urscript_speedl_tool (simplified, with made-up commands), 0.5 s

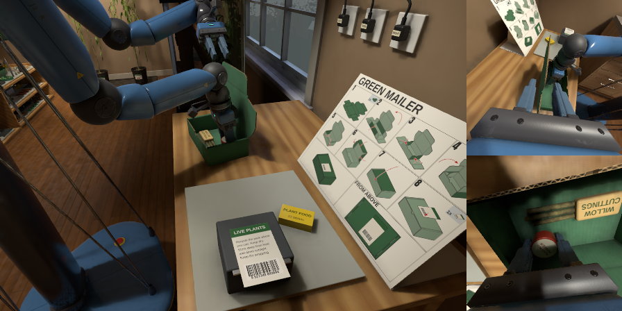R -30 442 740, 13 99 6, -39 0 92, 48. L -52 206 923, 31 57 -76, -92 -2 -39, 34. Base. Camera 1239, -2 56 83, 100 3 0

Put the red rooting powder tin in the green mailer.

right: speedl(in_tool([0.004, -0.001, 0.026, 0.00, 0.01, 0.00]), a=5)
right: rq_move(89)
left: speedl(in_tool([0.000, 0.000, 0.000, 0.00, 0.00, 0.00]), a=5)
left: rq_move(162)
set_base([0.000, 0.000, 0.000])
